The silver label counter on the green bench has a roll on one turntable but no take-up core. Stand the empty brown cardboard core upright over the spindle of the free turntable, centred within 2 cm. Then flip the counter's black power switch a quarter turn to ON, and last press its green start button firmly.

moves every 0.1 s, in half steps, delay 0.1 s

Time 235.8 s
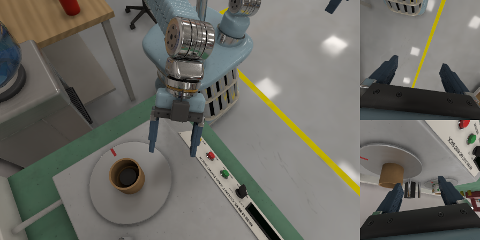C563 R501617288484573433599514492079e485594400 L640627426500600500575500566094e608592496

R605516494507510513500
R607518494507510513495
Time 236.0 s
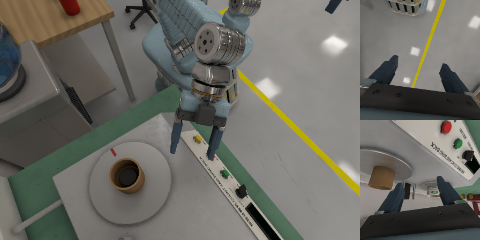C563 R511619287478573435598518488074e490595395 L640627426500600500575500566094e608592496

R605518496505510513500
R605518496505510513495
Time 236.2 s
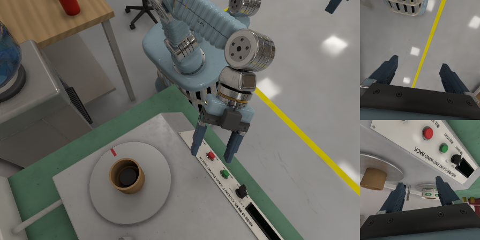C563 R522621286473574438596523485069e497597389 L640627426500600500575500566094e608592496

R603518494505510513500
R602524490506510515495
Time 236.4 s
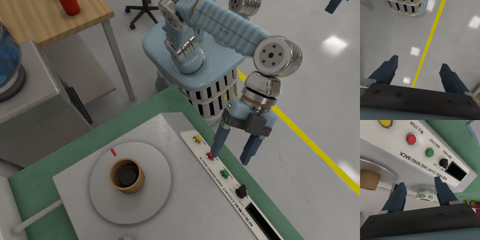C563 R532623286467573440594528482064e505599384 L640627426500600500575500566094e608592496

R592530485508512517500
R561546475508514521495
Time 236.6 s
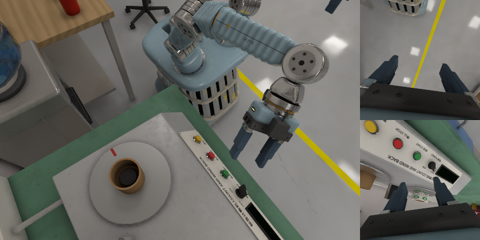C563 R543625285462573443592533480059e516604378 L640627426500600500575500566094e608592496

R528558467507516523500
R496550469506514517495
